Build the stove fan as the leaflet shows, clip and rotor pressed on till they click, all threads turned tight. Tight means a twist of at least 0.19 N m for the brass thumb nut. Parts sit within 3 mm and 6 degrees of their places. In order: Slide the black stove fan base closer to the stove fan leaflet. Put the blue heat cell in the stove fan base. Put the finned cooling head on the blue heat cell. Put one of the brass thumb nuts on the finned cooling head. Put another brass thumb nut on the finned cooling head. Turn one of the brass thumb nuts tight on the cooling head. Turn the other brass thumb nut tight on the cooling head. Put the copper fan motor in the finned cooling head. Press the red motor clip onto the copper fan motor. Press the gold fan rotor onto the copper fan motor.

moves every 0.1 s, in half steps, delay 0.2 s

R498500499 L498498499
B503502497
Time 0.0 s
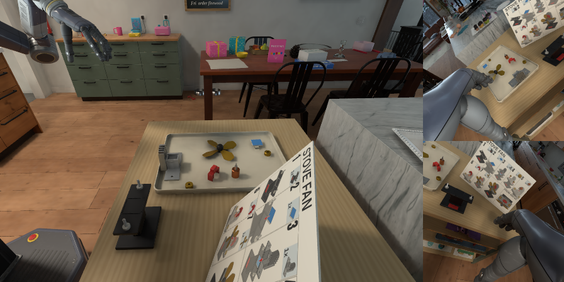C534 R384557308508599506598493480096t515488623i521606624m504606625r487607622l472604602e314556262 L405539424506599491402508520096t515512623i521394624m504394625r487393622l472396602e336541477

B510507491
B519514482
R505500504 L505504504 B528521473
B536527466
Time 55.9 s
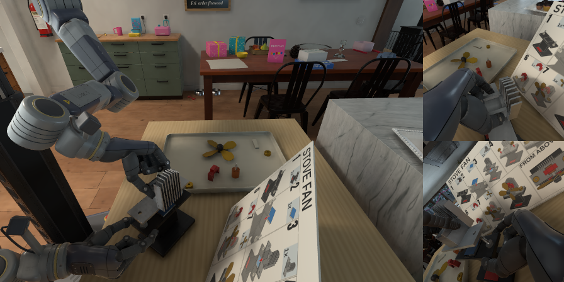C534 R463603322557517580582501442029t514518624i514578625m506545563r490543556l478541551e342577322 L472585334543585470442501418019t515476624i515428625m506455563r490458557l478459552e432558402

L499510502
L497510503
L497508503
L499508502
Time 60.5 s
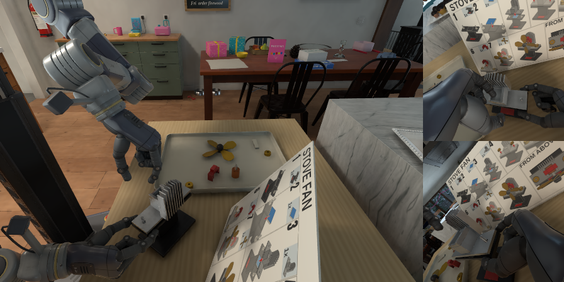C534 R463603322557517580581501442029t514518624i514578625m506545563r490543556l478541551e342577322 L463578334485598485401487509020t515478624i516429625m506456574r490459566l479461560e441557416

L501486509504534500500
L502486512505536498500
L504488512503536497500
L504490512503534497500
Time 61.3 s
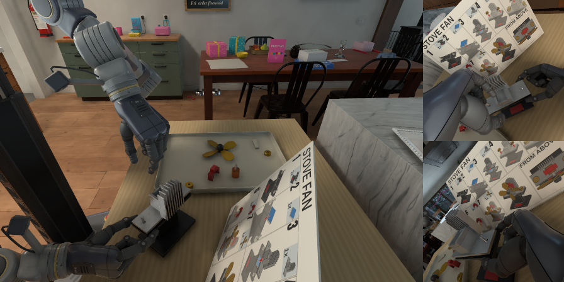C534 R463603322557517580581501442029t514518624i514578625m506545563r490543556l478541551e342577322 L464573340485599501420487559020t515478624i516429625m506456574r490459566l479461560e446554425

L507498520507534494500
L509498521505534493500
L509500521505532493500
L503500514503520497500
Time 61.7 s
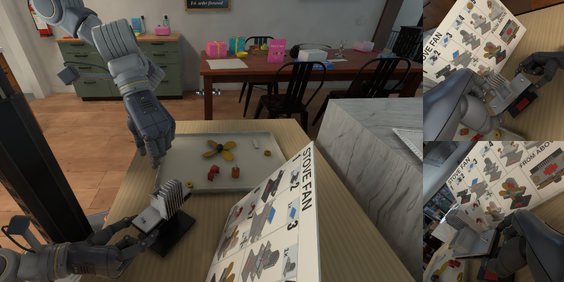C534 R463603322557517580581501442029t514518624i514578625m506545563r490543556l478541551e342577322 L467573344490599508435487575020t515478624i516429625m506456574r490459566l479461560e447553428

hold
hold
hold
L500500500
L499500502501502498500
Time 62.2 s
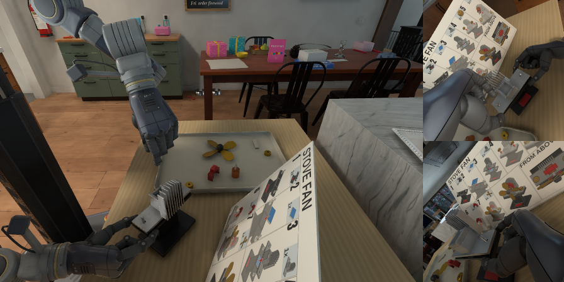C534 R463603322557517580581501442029t514518624i514578625m506545563r490543556l478541551e342577322 L468573346493599511445487582020t515478624i516429625m506456574r490459566l479461560e448553431

L503502510502516496500
L507504520504528495500
L509506525505534493500e507492526
L508508527505536493500
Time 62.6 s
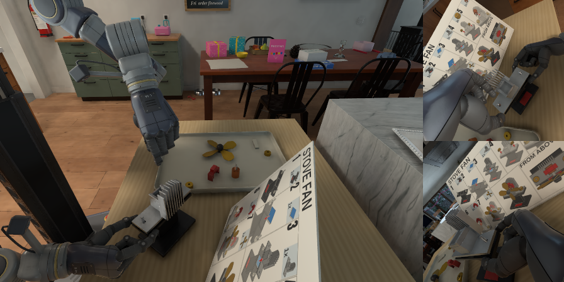C534 R463603322557517580581501442029t514518624i514578625m506545563r490543556l478541551e342577322 L469573347496599512452487587020t515478624i516429625m506456574r490459566l479461560e448553432

L508510527504536495500
L507510526504534495500
L505512526504534495500
L505514526504536495500
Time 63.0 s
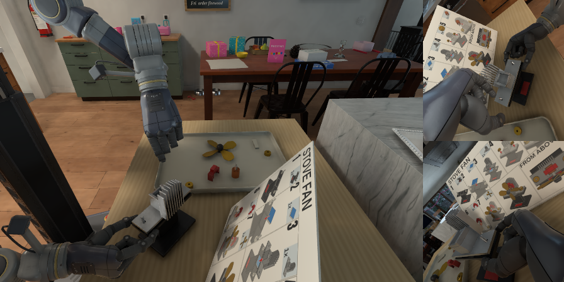C534 R463603322557517580581501442029t514518624i514578625m506545563r490543556l478541551e342577322 L472576354505599516479485597020t515478624i516429625m506456574r490459566l479461560e448552440

L507514526502536496500
L505516526502536496500
L503516525500536496500
L503516525499536497500
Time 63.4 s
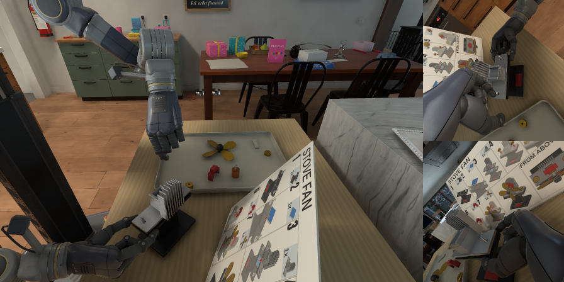C534 R463603322557517580581501442029t514518624i514578625m506545563r490543556l478541551e342577322 L473579360513598516506483598020t515478624i516429625m506456574r490459566l479461560e447553444

L501518524499536497500
L499518523499534497500e497498518
L500518522497534497500e497498518
L502518522494536498500
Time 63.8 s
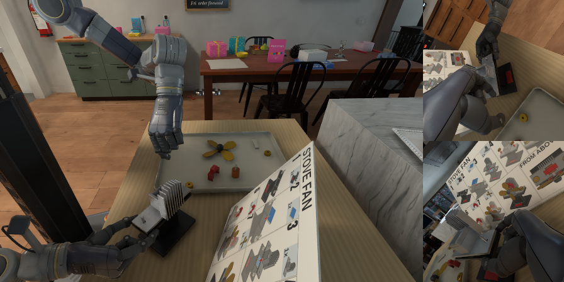C534 R463603322557517580581501442029t514518624i514578625m506545563r490543556l478541551e342577322 L474583365519598510532484593020t515478624i516429625m506456574r490459566l479461560e446553449

L500518522494536498500
L498518521493534497500
L499518519492534499500
L501520520490534498500
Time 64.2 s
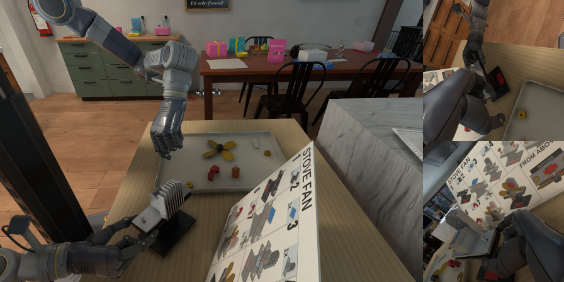C534 R463603322557518580581501442029t514518624i514578625m506545563r490543556l478541551e342577322 L475587369522598501553487584020t515478624i516429625m506456574r490459566l479461560e444554451

L501522518488534497500
L500522517488534497500
L500522517488534497500
L500524515486532498500
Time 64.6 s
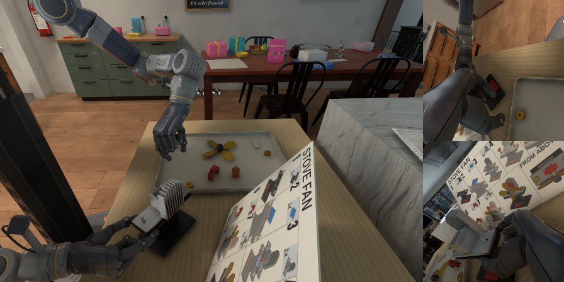C534 R463603322557518580581501442029t514518624i514578625m506545563r490543556l478541551e342577322 L475592372522597487573492567020t515478624i516429625m506456574r490459566l479461560e442556453

L500524515484532498500
L503526514484532498500e503496503
L505528515484532498500
L508532512484532498500
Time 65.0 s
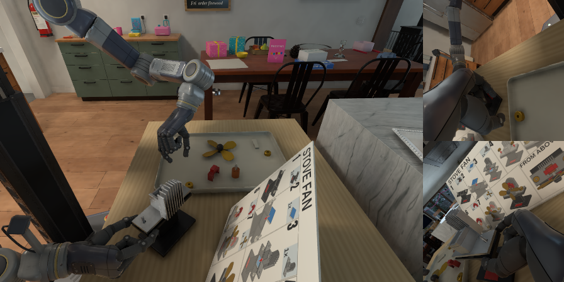C534 R463603322557518580581501442029t514518624i514578625m506545563r490543556l478541551e342577322 L476598376517593469589498545020t515478624i516429625m506456574r490459566l479461560e441556455

L514544502486526497500
L523552492490518498500
L522546487496510498500
L518534488499504497500
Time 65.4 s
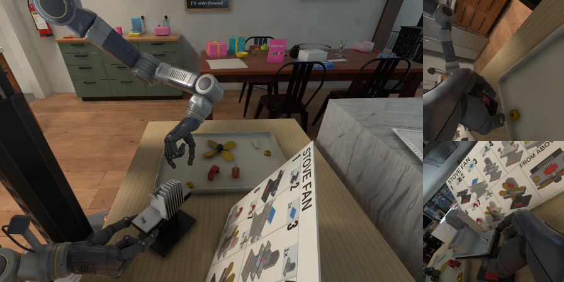C534 R463603322557518580581501442029t514518624i514578625m506545563r490543556l478541551e342577322 L479608376511589456596501527020t515478624i516429625m506456574r490459566l479461560e443556450

L509518493
hold
hold
hold
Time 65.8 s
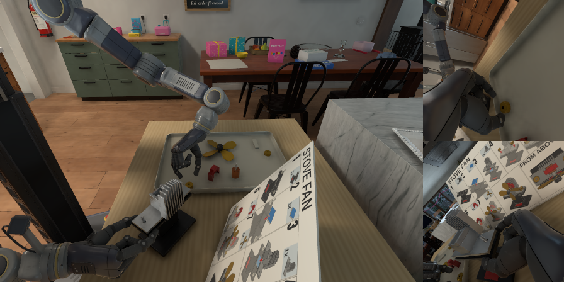C534 R463603322557518580581501442029t514518624i514578625m506545563r490543556l478541551e342577322 L482613374511589455597500525020t515478624i516429625m506456574r490459566l479461560e445555447

hold
hold
L496498498
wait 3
L498510495
L500520489502500501500
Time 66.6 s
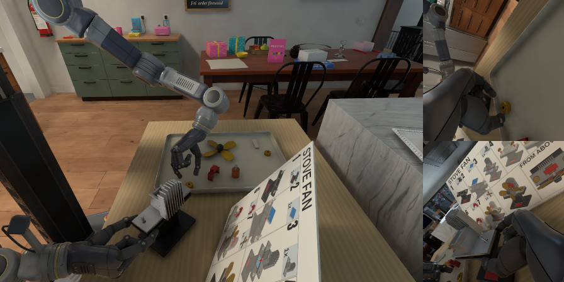C534 R463603322557518580581501442029t514518624i514578625m506545563r490543556l478541551e342577322 L482613374511589456597500525020t515478624i516429625m506456574r490459566l479461560e445555447

L501524487
L501522487t500497500i500502500
L499518491t500496500i500503500
L500512494
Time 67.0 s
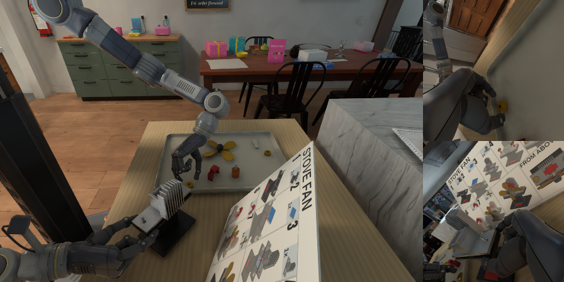C534 R463603322557518580581501442029t514518624i514578625m506545563r490543556l478541551e342577322 L482617372511589456597501525020t515478624i516429625m506456574r490459566l479461560e446555442

L500506496t499497500i499503500
Lt499497500i499503500
Lt500497500i500503500
L497498501t500497500i500504500
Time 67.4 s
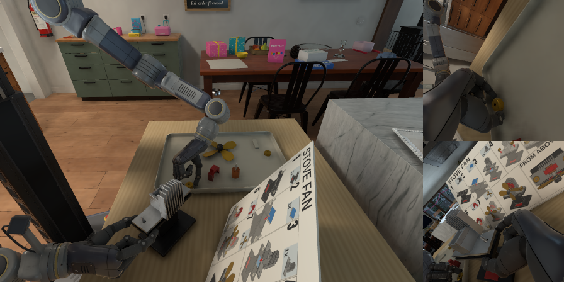C534 R463603322557518580581501442029t514518624i514578625m506545563r490543556l478541551e342577322 L483620371511589456597501525015t515474624i515432625m506457574r490459566l479461560e446555441

Lt500497500
Lt500497500i500504500
Lt500499500i500502500
Lt501493498i501508498m500500498r500500498l500500498
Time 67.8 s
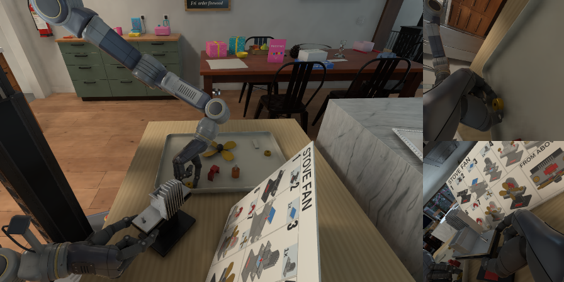C534 R463603322557518580581501442029t514518624i514578625m506545563r490543556l478541551e342577322 L483620371511589456597500525010t515471624i515435625m506457574r490459566l479461560e446555441

L498494499t501487496i502513496m500500497r500500497l501500497
L498488499t502484495i503515495m500500497
L497480501t502484495i503516495m500500497r500500497l501499497
L497474501m500500497r500500497
L497468501m500500497l500500498e507490509
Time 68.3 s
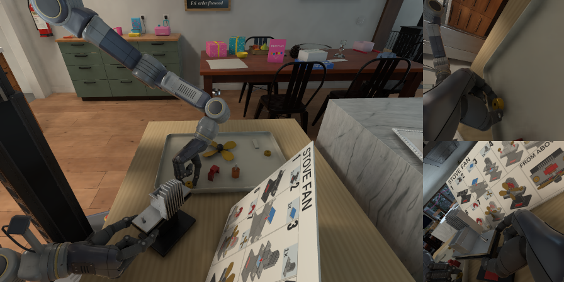C534 R463603322557517580581501442029t514518624i514578625m506545563r490543556l478541551e342577322 L483619371511589456597500525007t515469624i516437625m506456571r490460563l479461557e446554441

L497464501m500500497r500500497l500500498e509488510
L498466499
L498472499m500500497r500499497l500499498
L497484501
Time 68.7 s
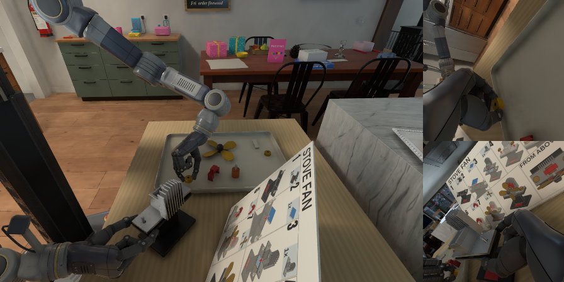C534 R463603322557518580581501442029t514518624i514578625m506545563r490543556l478541551e342577322 L483612371511589456597500525007t515469624i516437625m506456567r490460560l479460554e447553444

L497494501m500500497l500499498
Lm500499498r499499498
hold
L496496498
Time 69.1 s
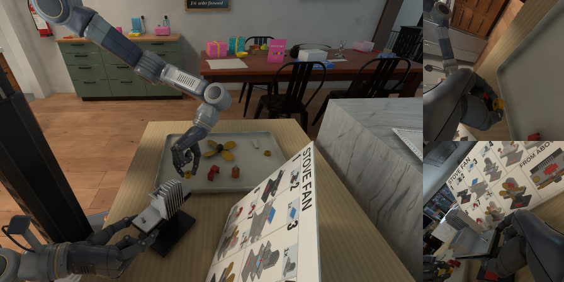C534 R463603322557518580581501442029t514518624i514578625m506545563r490543556l478541551e342577322 L483609371511589456597500525007t515469624i516437625m507456564r490459557l479459552e447553445

L492482493500494500500
L489464485500484500500
L486448477500476500500
Rt500534489i505465489 L482438469500472500500
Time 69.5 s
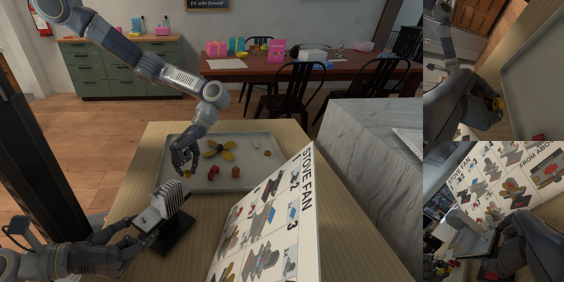C534 R463603322557517580581501442029t514518624i514578625m506545563r490543556l478541551e342577322 L482605369513589457595500531007t515469624i516437625m506455563r490458556l478459551e446553446

L481432466500468500500e491506516
L479430466499466502500e494504515
L478436465499466502500e494504509
L478442463500464500500
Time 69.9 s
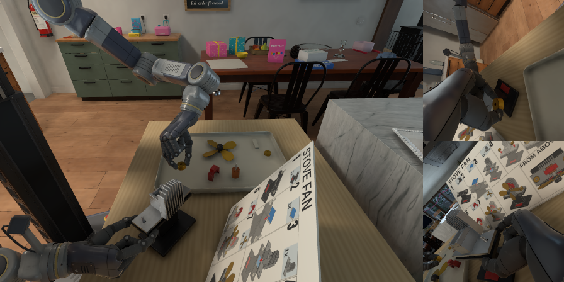C534 R463603322557517580581500442029t513518624i513578625m506545563r490543556l478541551e342577322 L479590362523589461585501552007t515469624i516437625m506455563r490458556l478459551e444555450

L480448464500464500500
L480454464497466501500
L480460464500466500500
L480464464500466500500
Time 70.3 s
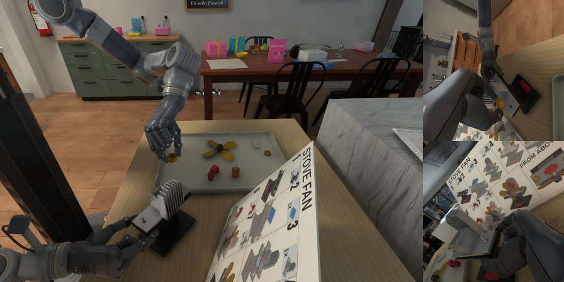C534 R463603322557517580581500442029t513518624i513578625m506545563r490543556l478541551e342577322 L475579354532589468568501573007t515469624i516437625m506455563r490458556l478459551e443556450

L478470463500464500500
L478478463500464500500
L480484464499466502500t503484496m500499499r500499500l500499500
L480486464497466501500
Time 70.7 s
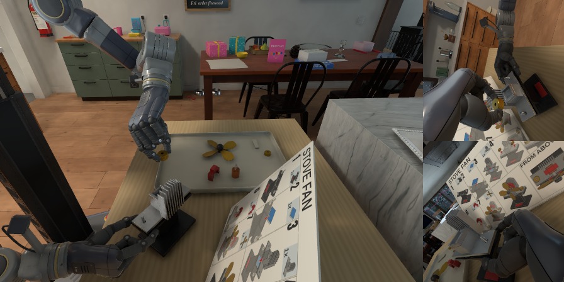C534 R463603322557517580581500442029t513518624i513578625m506545563r490543556l478541551e342577322 L472573347539589478549501587007t515469624i516437625m506455563r490458556l478459551e444556447

L480492464498464499500
L481498462500464500500e504498463
L481504462500466500500e504498458
L482510465500466500500e498502456
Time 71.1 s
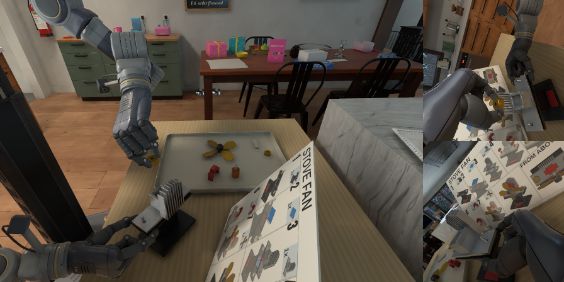C534 R463603322557517580581501442029t513518624i513578625m506545563r490543556l478541551e342577322 L468571339543590488524502597008t516469624i516437625m506454562r490457556l478458551e444557440

L482516465500464500500
L483520463500464500500
L483528463500466500500
L485536464498466499500
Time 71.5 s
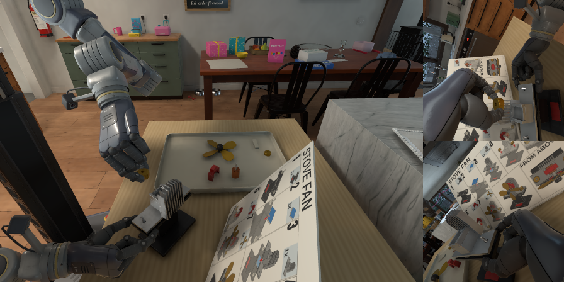C534 R463603322557517580582500442029t513518624i513578625m506545563r490543556l478541551e342577322 L465574331544590500497502600008t516469624i516437625m506454562r490457556l478458551e444557430

L489548468498472499500
L495558474498482499500
L500554483500490500500
L503540493
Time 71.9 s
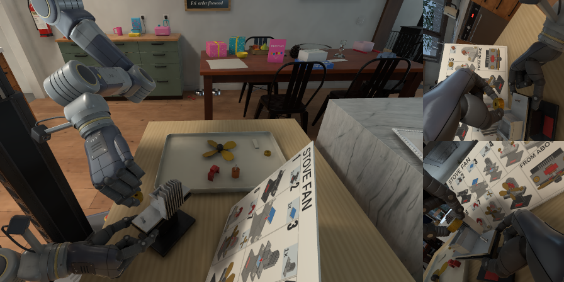C534 R463603322557517580582501442029t513518624i513578625m506545563r490543556l478541551e342577322 L462583324543590510474502597008t516469624i516437625m506454562r490457556l478458551e440558420

L503522499
hold
hold
hold
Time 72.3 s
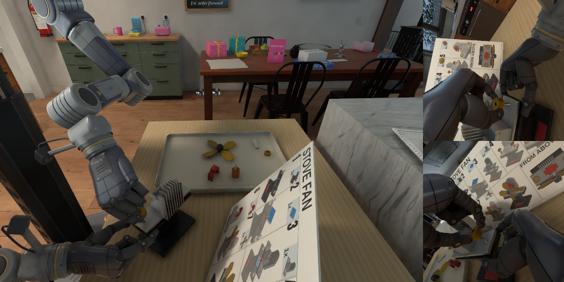C534 R463603322557517580582500442029t513518624i513578625m506545563r490543556l478541551e342577322 L463591322543590511471502596008t516469624i516437625m506454562r490457556l478458551e438560418

hold
L499502502501500498500
L499506502502500496500
L498508499
L498508499
L497510501
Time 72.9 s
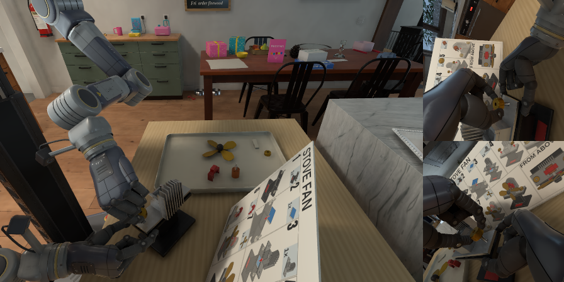C534 R463603322557517580582501442029t513518624i513578625m506545563r490543556l478541551e342577322 L463592322544589512472502596008t516469624i516437625m506454562r490457556l478458551e437561418

L497512501
L499512502
L497510501t501490497i501510497
Lt500498500i500502500
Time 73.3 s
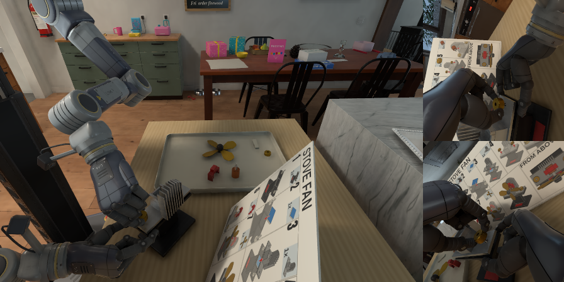C534 R463603322557517580582501442029t513518624i513578625m506545563r490543556l478541551e342577322 L463594322544589512472502596008t516469624i516437625m506454562r490457556l478458551e437561418

L498498499500500500500t500501500i500499500
Lt500502500i500498500
Lt500503500i500497500
Lt500507500i500494500m500501502r500501501l500501501
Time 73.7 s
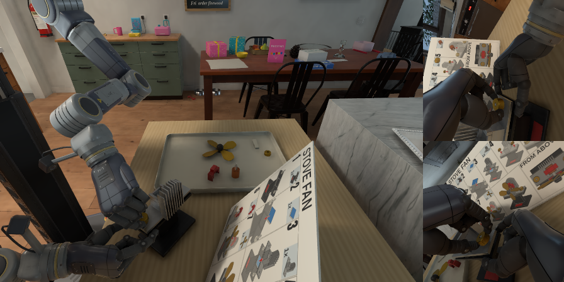C534 R463603322557517580581500442029t513518624i513578625m506545563r490543556l478541551e342577322 L463595322544589512472501596010t516470625i516436626m506454562r490457556l478458551e436562418

Lm500502506r500501504l500500503
Li499497500m500502507l500501504
Lt499501500m500501507r500501507l501502506
Lm500500506
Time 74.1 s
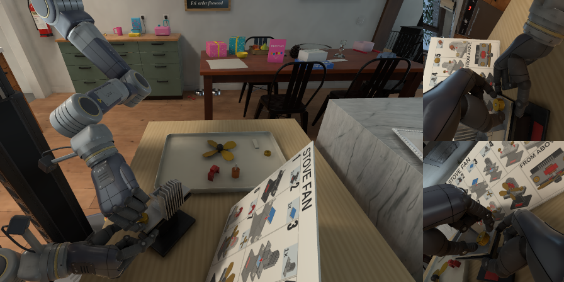C534 R463603322557517580582501442029t513518624i513578625m506545563r490543556l478541551e342577322 L463595322544589512472501596018t516476625i516430626m506456565r490458558l478459552e436561418

Lr500501505l500500502
Lr500500502l500500501
Lm500500501
hold
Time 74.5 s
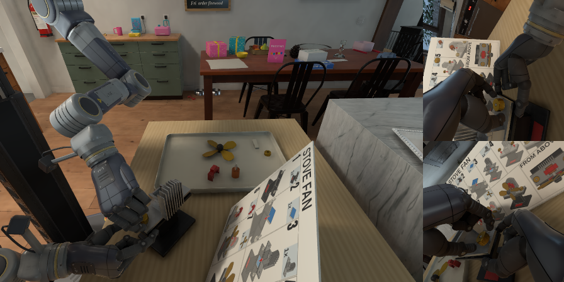C534 R463603322557517580581501442029t513518624i513578625m506545563r490543556l478541551e342577322 L463595322544589512471501596019t515477625i515429626m507457573r490460565l478460558e436561418

Ll501500501
L498490504e509494499
L500470506e513490499
L501452518497498503500l500501501e511494511
L507446546489492506500e499510539
L513454574484488508500t500501500i500499500e481526568
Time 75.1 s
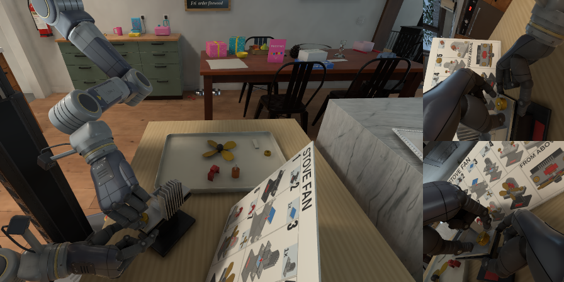C534 R463603322557517580582501442029t513518624i513578625m506545563r490543556l478541551e342577322 L463592323544589512472501596019t515477625i515429626m507457574r490459566l479460559e438561419

L520468594480486511500e459538585
L528482602478486513500e441542586
L535490600480484511500e432538576
L543494595484482513500e436528556
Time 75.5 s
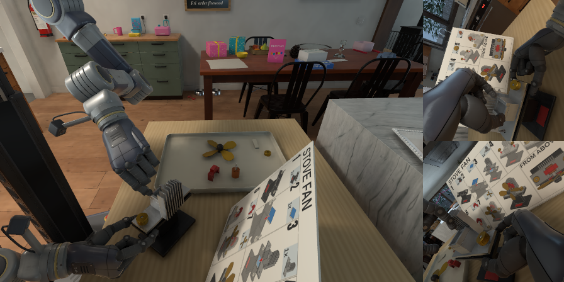C534 R463603322557517580581500442029t513518624i513578625m506545563r490543556l478541551e342577322 L467582340536593502462512592020t515478625i515428626m507457574r490459566l478461560e429568437

L554500591487482512500e447520541
L562506588489482511500e461512532
L566510581491484511500e481502527
L571512576493484512500
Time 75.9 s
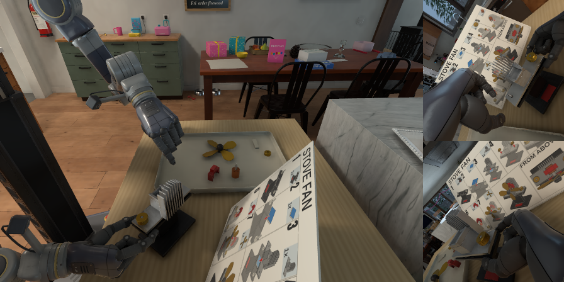C534 R463603322557517580581501442029t513518624i513578625m506545563r490543556l478541551e342577322 L477582361528596494449520584021t515478625i515428626m507457574r490459566l478461560e417573447

L576514574495482511500
L578516568496484509500
L580520563498484510500
L582522559500484511500
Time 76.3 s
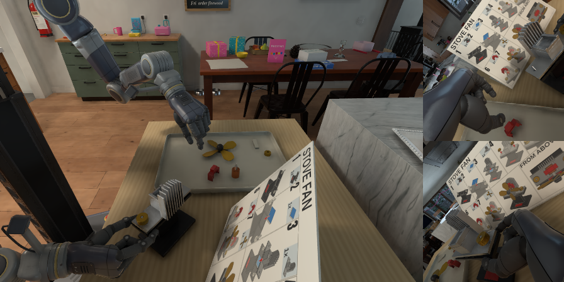C534 R463603322557517580581501442029t513518624i513578625m506545563r490543556l478541551e342577322 L493585378520598492437519575021t515478625i515428626m507457574r490459566l478461560e418572452

L583522555500486511500e549470518
L584522554501484509500e552466515
L587522552501484507500
L586524548503486508500
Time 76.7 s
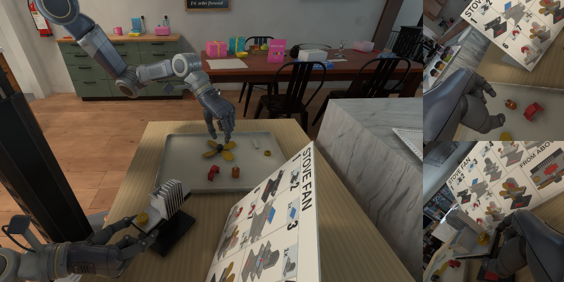C534 R463603322557517580581501442029t513518624i513578625m506545563r490543556l478541551e342577322 L510590390513599493429514569021t515478625i515428626m507457574r490459566l478461560e426567455

L588526544503486508500
L587528542503486508500
L584532538505488509500
L579536534506490507500
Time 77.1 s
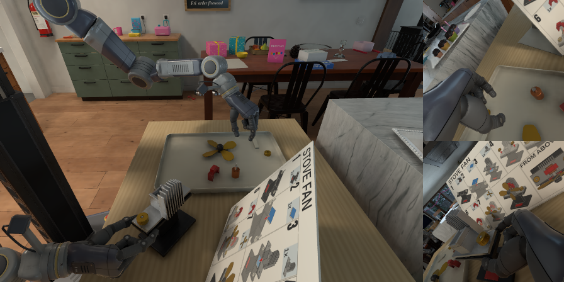C534 R463603322557517580581501442029t513518624i513578625m506545563r490543556l478541551e342577322 L532597402505600496420507559021t515478625i515428626m507457574r490459566l478461560e442556454

L564538524503492503500
L548540515502494501500
L533540509
L518536503
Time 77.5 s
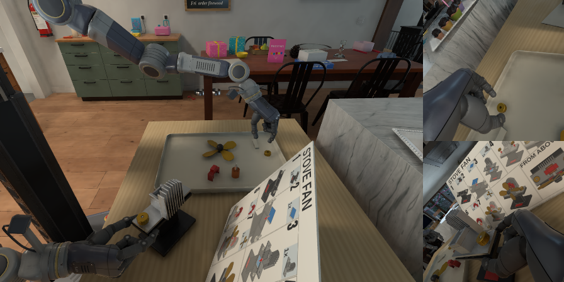C534 R463603322557518580581501442029t513518624i513578625m506545563r490543556l478541551e342577322 L548605409500600498415501553021t515478625i515428626m507457574r490459566l478461560e454544444

L503522499
hold
hold
L496498500
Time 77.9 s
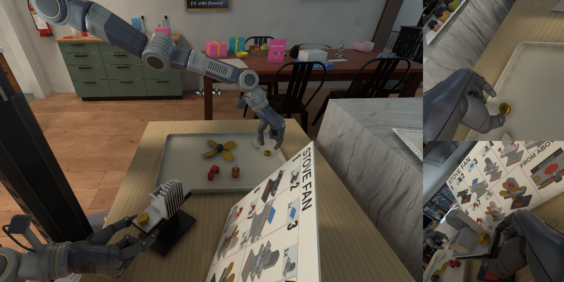C534 R463603322557517580581501442029t513518624i513578625m506545563r490543556l478541551e342577322 L553612410500600499415501553021t515478625i515428626m507457574r490459566l478461560e458538436

hold
hold
hold
hold
